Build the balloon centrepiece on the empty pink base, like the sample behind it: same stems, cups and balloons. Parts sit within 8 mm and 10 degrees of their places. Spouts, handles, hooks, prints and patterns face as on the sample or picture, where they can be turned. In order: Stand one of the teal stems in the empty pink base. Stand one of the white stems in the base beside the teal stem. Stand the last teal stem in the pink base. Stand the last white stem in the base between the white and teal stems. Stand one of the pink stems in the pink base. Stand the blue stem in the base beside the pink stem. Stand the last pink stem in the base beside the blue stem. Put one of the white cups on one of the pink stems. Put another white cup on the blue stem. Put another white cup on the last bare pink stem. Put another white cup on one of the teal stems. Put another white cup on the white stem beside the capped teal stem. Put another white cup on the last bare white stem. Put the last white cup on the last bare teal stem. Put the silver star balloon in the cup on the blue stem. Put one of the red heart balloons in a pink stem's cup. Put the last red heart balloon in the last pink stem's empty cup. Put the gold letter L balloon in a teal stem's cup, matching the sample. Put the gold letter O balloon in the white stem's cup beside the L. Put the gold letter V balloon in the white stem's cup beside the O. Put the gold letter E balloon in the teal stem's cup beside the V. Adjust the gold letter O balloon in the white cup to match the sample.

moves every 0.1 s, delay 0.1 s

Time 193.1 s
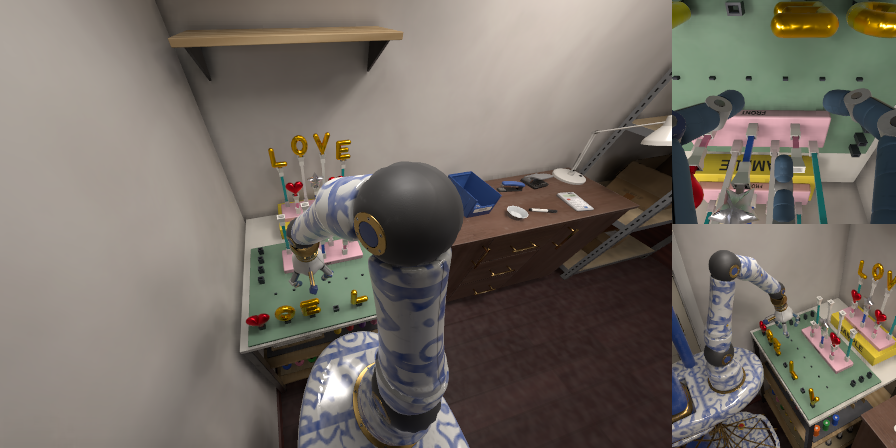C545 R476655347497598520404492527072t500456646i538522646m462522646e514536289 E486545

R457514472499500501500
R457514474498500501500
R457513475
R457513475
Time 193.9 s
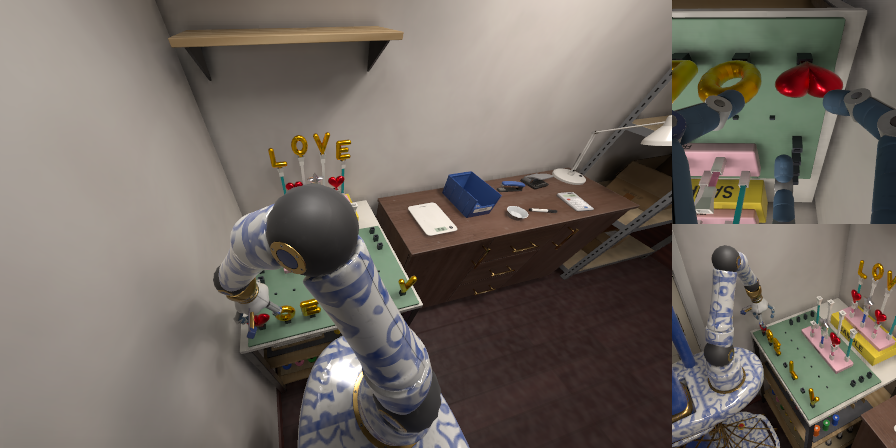C545 R440667325496598518404492527072t500456646i538522646m462522646e492543291 E486545

R490510495
R497506498
hold
hold
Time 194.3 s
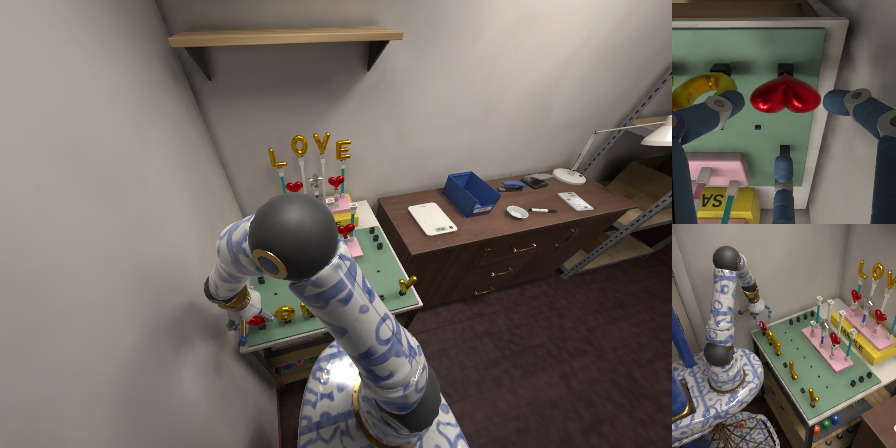C545 R436671322496598517404492527072t500456646i538522646m462522646e487546292 E486545

hold
R499506501t500505500i496498500m504498500
R498512501
R498518501m504498500
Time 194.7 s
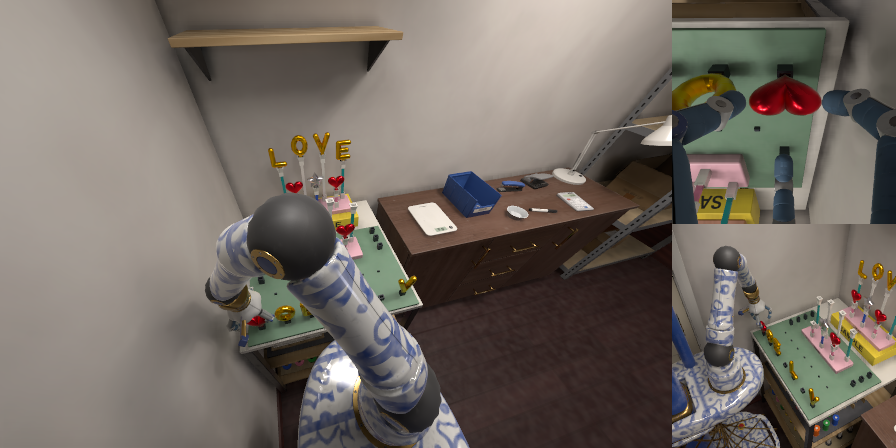C545 R436672323496598517404491527070t500457646i537521646m462522646e486547292 E486545

R499521500t500504500i496498500m504498500
R500520500t500504500i496498500m504498500
R500516500t500504500i496498500m504498500
R500512500t500504500i496498500m504498500
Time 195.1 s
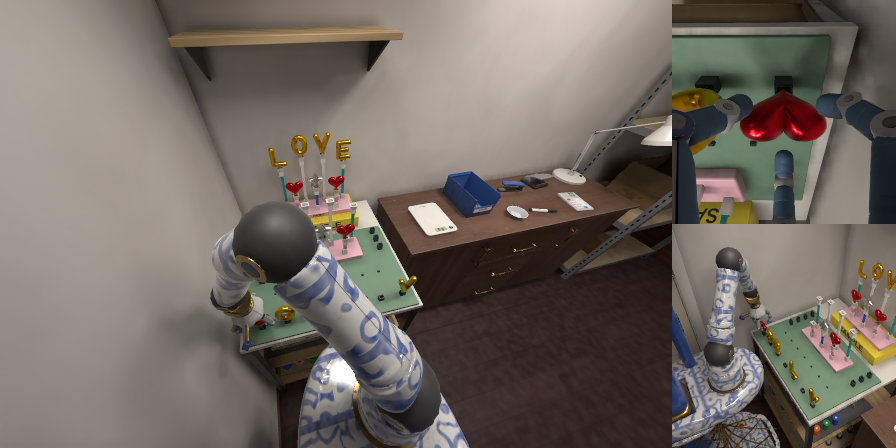C545 R435681323496598517404492527058t500464646i532519646m468519646e481551294 E486545

R501508500t500504500i496498500m504498500
R501504500t500504500i497498500m504498500
Rt500504500i497498500m504498500
R500500500t500504500i497498500m503498500
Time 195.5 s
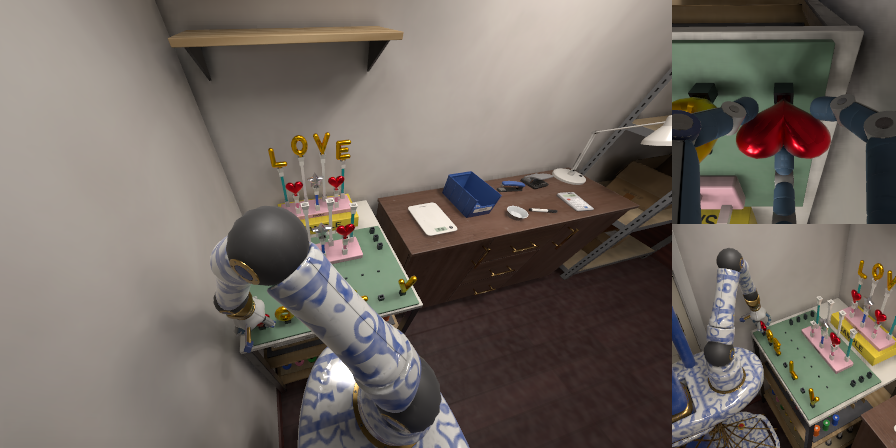C545 R435684323496598517404491527048t500469646i528516646m472516646e478553294 E486545

Rt500504500i497498500m503498500
Rt500504500i497498500m503498500
Rt500504500i497498500m503498500
Rt500499500i497498500m503498500
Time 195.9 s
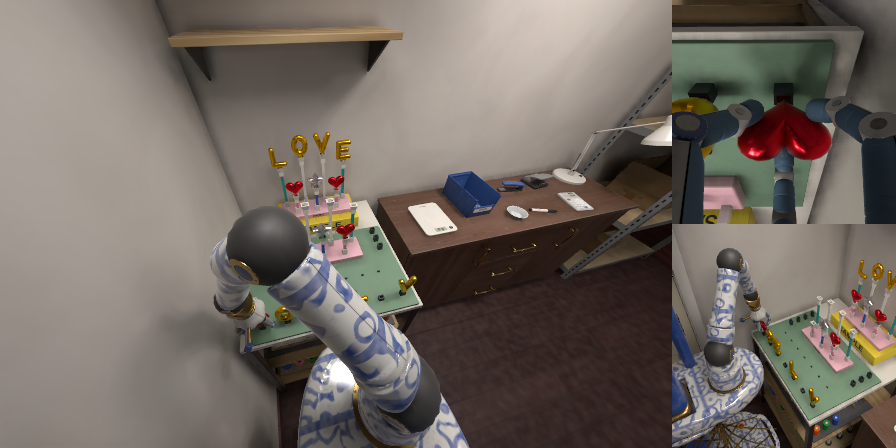C545 R435684323496598517404491527039t500473646i525514646m476514646e478553294 E486545

Ri501500500m501499500
Rt500505498i495497498m505497498
Rt500510497i490495496m510494496
Rt500508498
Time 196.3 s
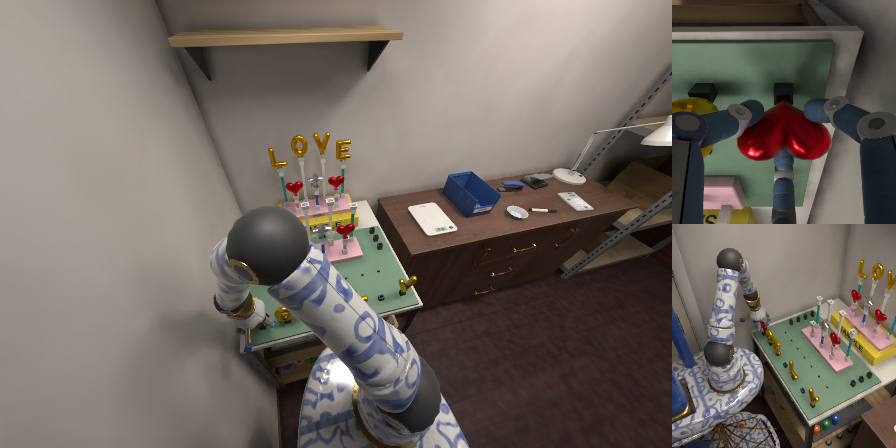C545 R435684323496598517404491527038t500473646i524513646m477513646e478553294 E486545

Rt500508497i490495496m511494495
R500498500t500509497i489494495m513493494
R500491500i489495496
R501482501
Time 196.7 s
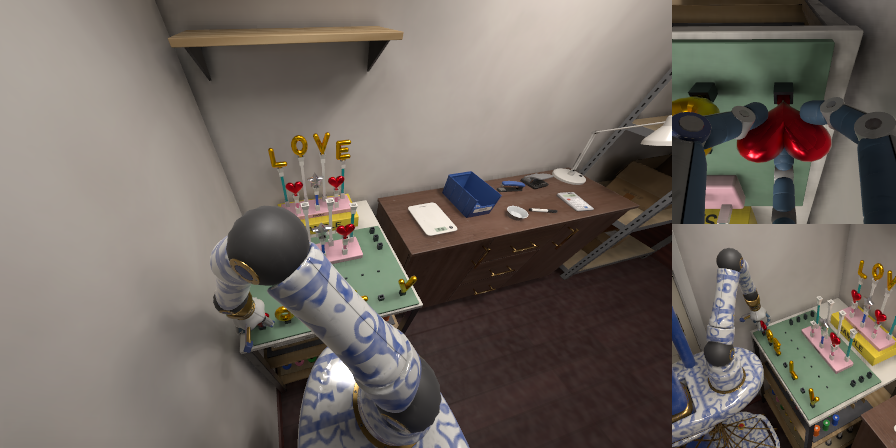C545 R435684323496598517404491527033t500477645i521511645m478513646e478553294 E486545

R503473505
R506467512501500500500
R512468526i490497497
R517472538501500500500t500508497i488497496m514491494
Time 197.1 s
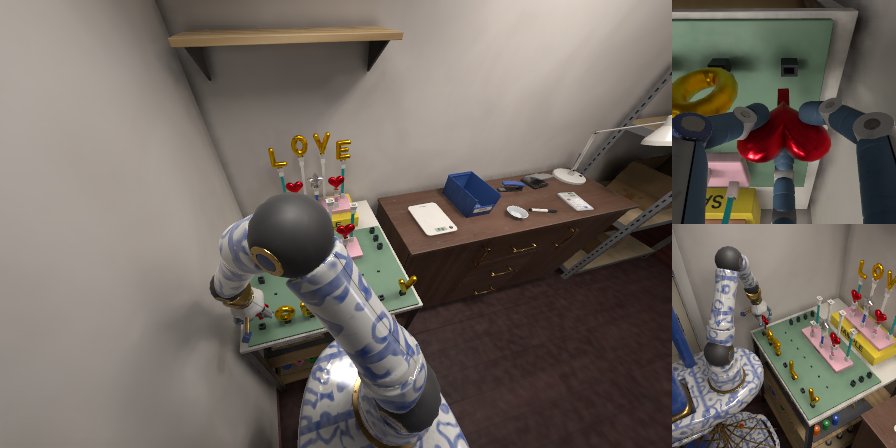C545 R437672327495598518404491527031t500478645i520511645m478513645e486548294 E486545

R520477545t500506498i490498497m513492495
R521480547501500500500i490498496
R521481547
R522481547502500500500m513493494
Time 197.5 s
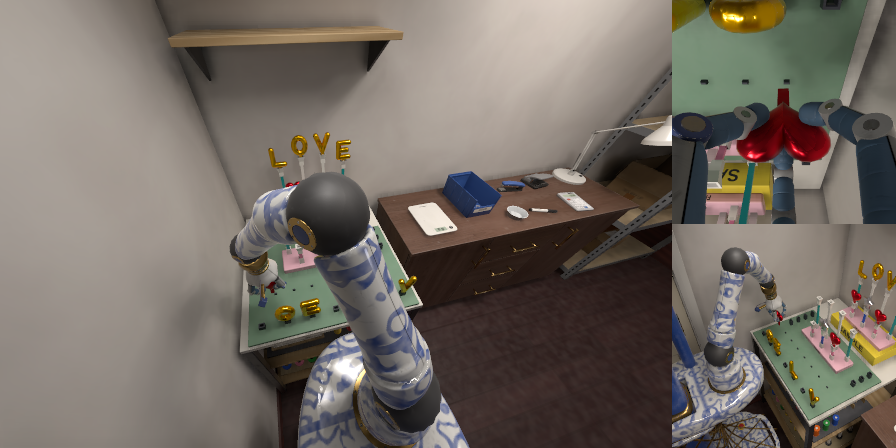C545 R446662346495598519404490526031t500478645i520511645m478512646e496544299 E486545

R522481547
R521482547502500500500
R521482547
R521482546
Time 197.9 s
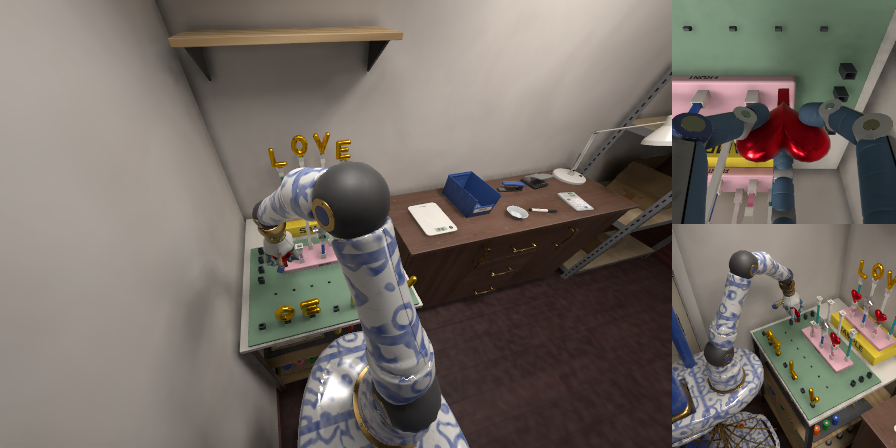C545 R455654367495598521404489526030t500478645i520511645m478512646e503544305 E486545

R519485542502500500500
R516489535
R511496524i491498497m513494494
R506503514
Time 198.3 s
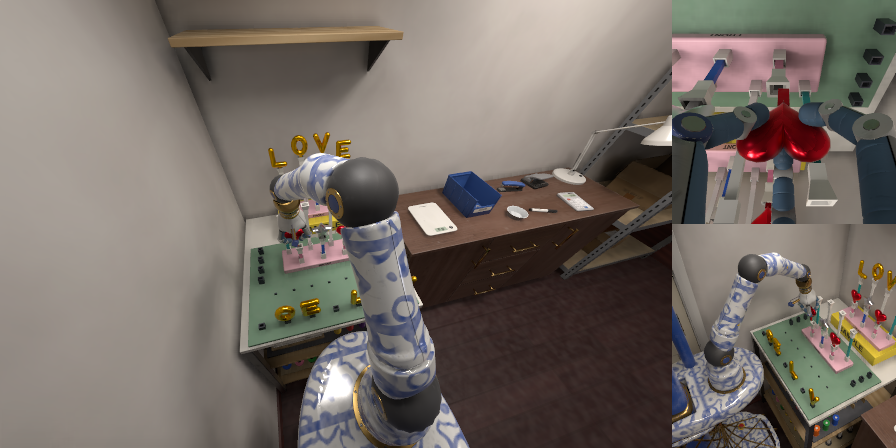C545 R463648384495597522404489526030t500478645i520511645m478512646e507546311 E486545

R502504506501500500500
hold
hold
R500499500
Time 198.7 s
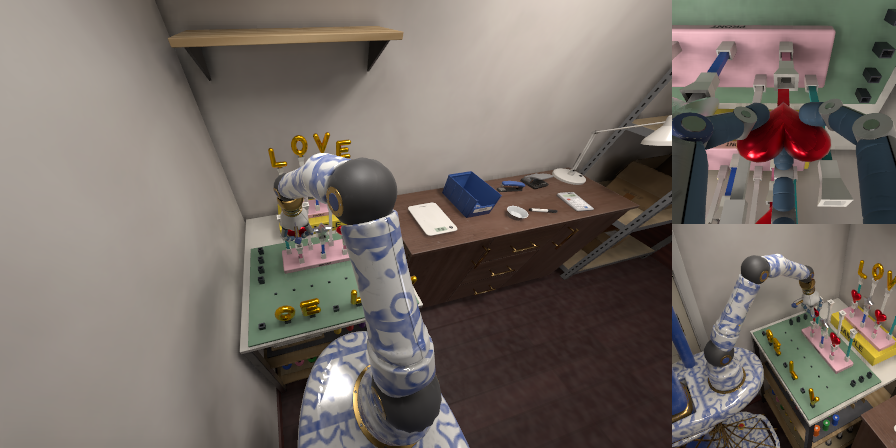C545 R464649386495597523404489526031t500478645i520511645m478512646e507548313 E486545

R500500500
R499502500498501500500
R498504501496501500500
R498507501497501500500i490499497m514493494
R499508500
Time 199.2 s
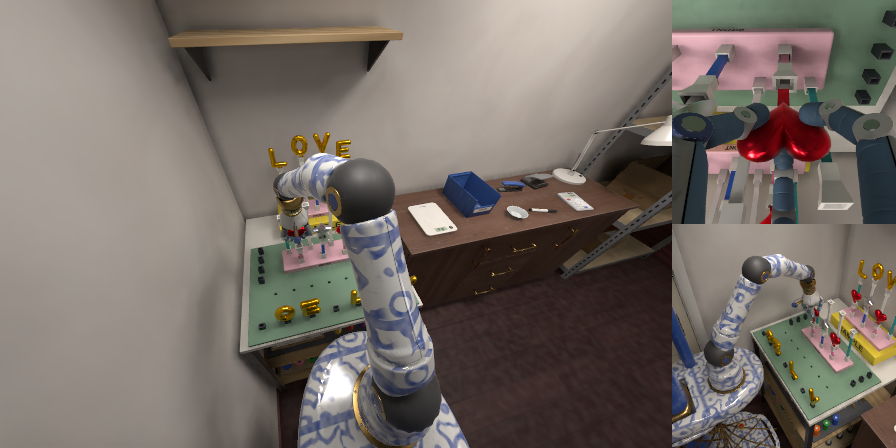C545 R463650386495598520404490527031t500478645i520511645m478512646e507549315 E486545

R500509499501500501500
R501509499
R501509499501500500500
R500511499501500500500
